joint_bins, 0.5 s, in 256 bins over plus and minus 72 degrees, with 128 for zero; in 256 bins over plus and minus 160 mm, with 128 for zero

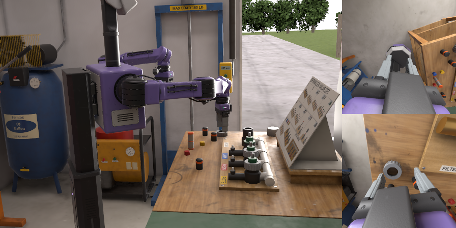R joints 88 2 83 56 -57 -100 97, 580 22 45, -1 0 -100, -23 -97 0, 82. L joints 132 80 62 126 -36 -119 116, 390 310 187, 0 0 -100, 50 -87 0, 41. Torso joints 752. Base. Camera -308 -1578 553, 35 91 -23, 93 -37 -4

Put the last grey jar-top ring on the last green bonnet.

127 122 128 120 128 128 122 223 128 128 128 128 128 128 128 112 128 128 128 128
